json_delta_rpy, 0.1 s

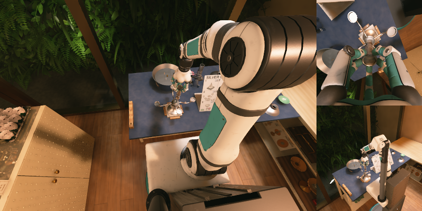R 487 -29 302, 0 -1 -100, -3 100 -1, 33, tips 0 -24 147, 24 -8 147, 15 20 147, -14 20 146, -23 -8 147. Base. Camera 10 178 896, 52 -8 -85, -14 -99 0

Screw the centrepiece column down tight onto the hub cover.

{"arm": {"position": {"x": -0.1, "y": 1.4, "z": -0.3}, "rotation": {"roll": 0.0, "pitch": 0.0, "yaw": 0.7}, "grip": 0.12}}
